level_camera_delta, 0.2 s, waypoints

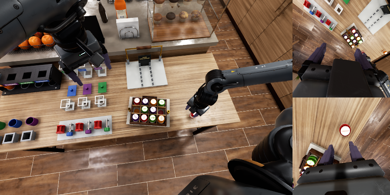R 261 733 238, 0 100 0, 66 0 -75, 49. L -170 361 248, 0 100 0, 80 0 60, 94. Base. Camera 1605, 0 91 40, 100 0 0

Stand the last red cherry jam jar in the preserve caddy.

R535515505500501500500 L500500500500500500500 B500500500
